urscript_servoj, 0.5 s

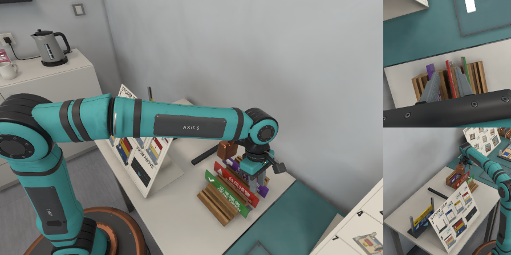R joints 46 5 96 -15 71 -116, 499 -522 153, -7 -27 -96, -96 27 0, 32. Base. Camera 73 -543 716, 62 42 -66, 58 -82 3
servoj([0.7942, 0.0900, 1.6676, -0.2560, 1.2457, -2.0221])
rq_move(181)
set_base([0.000, 0.000, 0.0000])

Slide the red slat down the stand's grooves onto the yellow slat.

servoj([0.7943, 0.1041, 1.7602, -0.2666, 1.1425, -1.9924])
set_base([0.000, 0.000, 0.0001])
